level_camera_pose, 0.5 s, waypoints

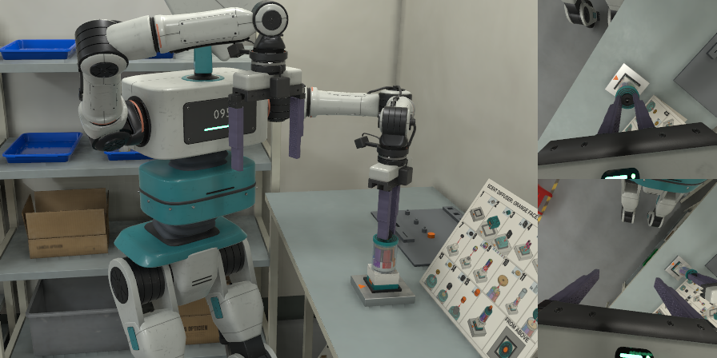R 1 348 1179, 0 100 0, 78 0 62, 128. L 279 575 1365, 0 100 0, 58 0 82, 26. Base. Camera 1514, 0 31 95, 100 -1 0
R500587545500600500578500562128 L570644591500600500558500582026 B500500500

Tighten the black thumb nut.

L570644591500600500599500486016
